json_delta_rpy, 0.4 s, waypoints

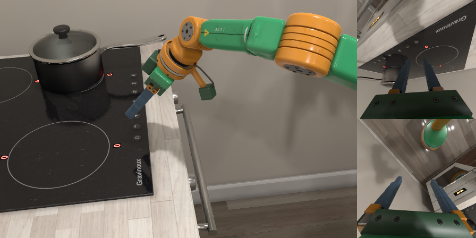R 347 -252 1130, 0 0 -100, 0 100 0, 80. L 543 331 1001, 58 17 -80, -29 96 -1, 34. Camera 32 810 1495, 51 -61 -61, -78 -62 -4

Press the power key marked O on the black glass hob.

{"right": {"position": {"x": -0.3, "y": -0.4, "z": -0.1}}, "left": {"position": {"x": -23.1, "y": -22.8, "z": 39.7}, "rotation": {"roll": 0.4, "pitch": 0.3, "yaw": 0.0}, "grip": 1.00}}
